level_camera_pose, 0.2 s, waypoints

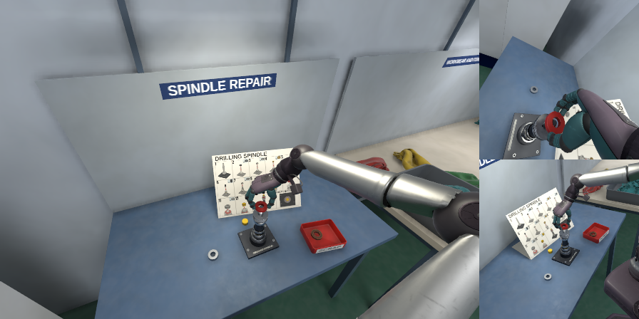R 76 537 465, 0 100 0, -100 0 8, 39, tips 15 17 124, 24 70 125, 7 71 125, -10 43 56, -22 42 51. Base. Camera 765, 0 58 81, 100 0 0
R519634366500600500400500508039t500500500i500500500m500500500r500500500l500500500 B500500500

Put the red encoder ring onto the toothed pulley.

R519636366500600500400500508023t501513498i499494499m500494498
